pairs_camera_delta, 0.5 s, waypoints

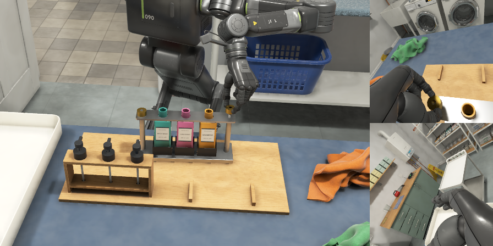R -419 -436 1259, 15 72 -68, -98 19 -2, 96, tips 15 -12 123, 21 106 124, 4 106 125, -13 107 122, -28 104 102. L 130 -45 1337, -23 85 47, -51 -52 69, 12, tips 15 -27 124, 15 -64 125, 6 -45 63, -10 -43 56, -22 -42 51. Base. Camera 933, 3 -81 -59

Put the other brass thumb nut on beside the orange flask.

R: position x=+0 y=+0 z=+0 rotation rx=-0.1 ry=+0.0 rz=+0.0 | L: position x=+1 y=+4 z=+4 rotation rx=+0.1 ry=+0.1 rz=-0.1 grip=-12 thumb thumb_x=+0 thumb_y=-10 thumb_z=-2 index index_x=+1 index_y=+10 index_z=-3 middle middle_x=+0 middle_y=+0 middle_z=+0 ring ring_x=+0 ring_y=+0 ring_z=+0 little little_x=+0 little_y=+0 little_z=+0
